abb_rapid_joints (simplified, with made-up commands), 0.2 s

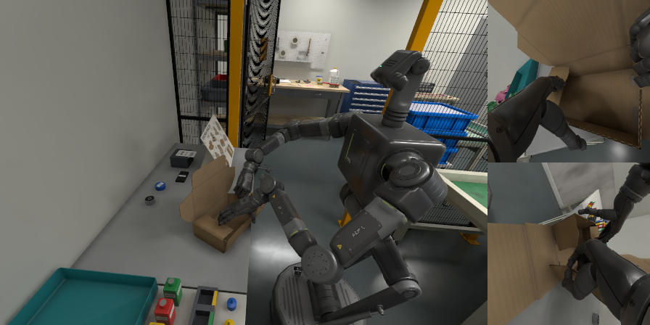R joints 59 45 -80 93 89 -37 -72, 495 -116 848, 46 7 -88, -15 99 0, 0, tips 17 36 106, 20 50 107, 7 45 63, -10 43 56, -22 42 51. L joints 42 20 -62 103 6 -90 68, 485 54 868, 9 2 -100, -99 -12 -9, 96, tips 15 22 118, 21 -115 118, 4 -116 120, -13 -117 116, -28 -113 96. Torso joints 340. Base. Camera 451 715 1523, 3 -87 -49, -100 -6 5
T_ROB_R: MoveAbsJ [59.1,44.9,-80.1,93.3,88.7,-36.9,-71.9], v10, fine, tool0;
T_ROB_R: g_MoveTo 0.0;
T_ROB_R: Set_thumb [17.1,36.1,106.1];
T_ROB_R: Set_index [19.8,49.9,107.2];
T_ROB_R: Set_middle [6.7,45.1,62.7];
T_ROB_R: Set_ring [-9.9,42.9,55.8];
T_ROB_R: Set_little [-21.8,42.0,50.7];
T_ROB_L: MoveAbsJ [42.1,20.1,-62.0,103.5,6.4,-89.8,68.0], v10, fine, tool0;
T_ROB_L: g_MoveTo 96.0;
T_ROB_L: Set_thumb [15.1,21.9,117.6];
T_ROB_L: Set_index [20.9,-115.5,118.0];
T_ROB_L: Set_middle [4.2,-116.1,119.9];
T_ROB_L: Set_ring [-12.6,-116.8,116.0];
T_ROB_L: Set_little [-27.8,-113.1,95.9];
Set_torso [340.0];
Set_base [0.0,0.0,0.0];

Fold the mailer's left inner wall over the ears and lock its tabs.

T_ROB_R: MoveAbsJ [59.0,44.8,-80.1,93.1,88.7,-37.0,-72.1], v10, fine, tool0;
T_ROB_R: g_MoveTo 0.5;
T_ROB_R: Set_thumb [17.8,49.4,99.5];
T_ROB_R: Set_index [22.5,35.0,95.2];
T_ROB_R: Set_middle [6.7,44.3,63.3];
T_ROB_R: Set_ring [-10.0,43.2,55.7];
T_ROB_R: Set_little [-21.0,41.1,51.3];
T_ROB_L: MoveAbsJ [40.8,19.0,-63.4,103.2,0.7,-90.0,71.5], v30, fine, tool0;
T_ROB_L: Set_thumb [15.1,22.1,117.5];
T_ROB_L: Set_index [20.8,-115.0,118.5];
T_ROB_L: Set_middle [3.8,-116.0,119.4];
T_ROB_L: Set_ring [-12.3,-116.3,116.2];
T_ROB_L: Set_little [-28.1,-114.0,95.6];
Set_base [-0.1,0.1,0.0];
